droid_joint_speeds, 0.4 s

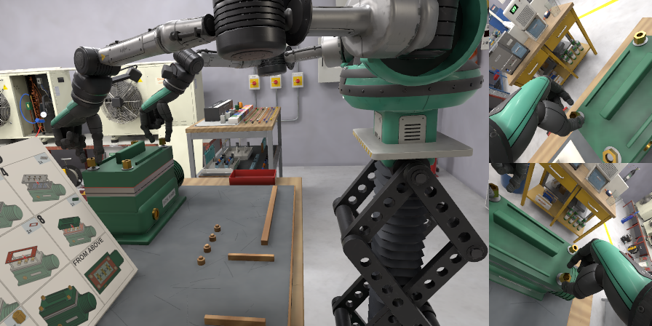R joints 84 20 -83 82 49 -77 66, 588 -17 204, -1 -1 -100, 100 -4 -1, 16, tips 11 24 125, 15 66 125, 7 43 74, -10 40 66, -21 39 59. L joints 95 34 -101 62 92 -47 9, 670 180 203, -1 0 -100, -93 36 1, 16, tips 21 -24 125, 15 -66 125, 6 -44 74, -10 -40 66, -22 -39 59. Torso joints 359. Base. Camera 213 852 374, 16 -95 -27, -99 -15 -6

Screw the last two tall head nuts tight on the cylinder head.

[-0.02, 0.16, 0.01, 0.34, -0.02, -0.09, 0.11, 0.88, 0.003, 0.000, -0.001, 0.000, 0.000, 0.000, 0.000, 0.000, 0.000, 0.000, 0.000, 0.000, 0.000, 0.000, 0.000, 0.14, 0.23, -0.17, 0.42, -0.10, 0.04, 0.28, 0.89, -0.004, -0.002, 0.002, 0.000, 0.000, 0.000, 0.000, 0.000, 0.000, 0.000, 0.000, 0.000, 0.000, 0.000, 0.000, -0.003, 0.001, 0.001, 0.004]
